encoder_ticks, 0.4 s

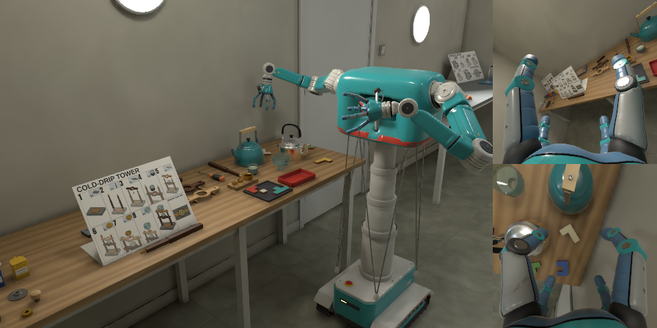R joints -52 55 74 93 -99 103 -101, 51 -741 285, 20 -3 -98, -49 -87 -7, 101, tips 0 -57 123, 57 0 123, 0 57 123, -57 0 123. L joints 40 46 -24 132 -115 43 -80, 424 61 446, 43 -89 -14, -90 -43 -1, 126, tips 0 73 123, 73 0 123, 0 -73 123, -73 0 123. Torso joints 502. Base. Camera 1790 947 864, -64 -68 -36, -72 70 -4
1462,2676,2895,3111,917,3218,895,101,0,-57,123,57,0,123,0,57,123,-57,0,123,2508,2574,1776,3550,745,2536,1143,126,0,73,123,73,0,123,0,-73,123,-73,0,123,502,0,0,2048

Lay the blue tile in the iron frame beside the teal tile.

1386,2610,2960,3021,888,3247,884,101,0,-57,123,56,0,123,0,57,123,-57,0,123,2508,2574,1776,3550,744,2536,1143,126,0,73,123,73,0,123,0,-73,123,-73,0,123,502,0,0,2048
